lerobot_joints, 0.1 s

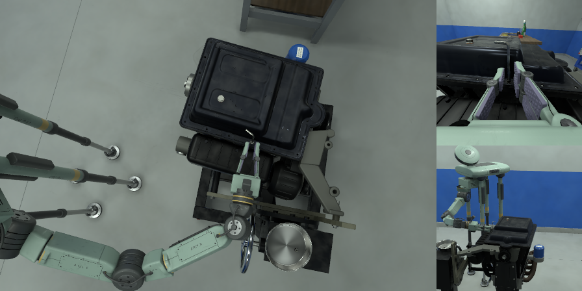R joints -30 71 -61 62 -50 56 -70, 415 718 977, -70 71 -11, 71 71 3, 18. Torso joints 616. Camera 476 552 1885, -14 9 -99, 56 83 0
{"j1.pos": -29.8, "j2.pos": 70.6, "j3.pos": -60.9, "j4.pos": 61.9, "j5.pos": -49.6, "j6.pos": 55.7, "j7.pos": -69.9, "grip.pos": 15, "t1.pos": 616.1}

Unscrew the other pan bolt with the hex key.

{"j1.pos": -30.1, "j2.pos": 70.5, "j3.pos": -60.8, "j4.pos": 61.9, "j5.pos": -49.7, "j6.pos": 55.3, "j7.pos": -70.4, "grip.pos": 15, "t1.pos": 616.1}
